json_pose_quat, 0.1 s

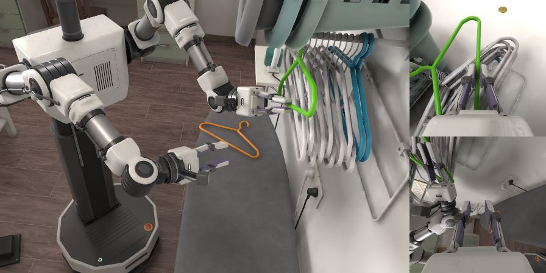R 734 35 1408, 15 97 -19, 43 -24 -87, 30. L 793 162 1537, 89 -2 46, 43 -34 -84, 9. Camera 1129 -423 2043, -51 51 -69, 66 74 6
{"right": {"position": [0.734, 0.035, 1.408], "rotation": [0.604, -0.762, -0.126, -0.196], "gripper": 0.030}, "left": {"position": [0.793, 0.162, 1.537], "rotation": [0.488, -0.421, 0.305, -0.701], "gripper": 0.009}}

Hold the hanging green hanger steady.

{"right": {"position": [0.734, 0.036, 1.408]}, "left": {"position": [0.788, 0.171, 1.528], "rotation": [0.492, -0.428, 0.346, -0.675], "gripper": 0.000}}
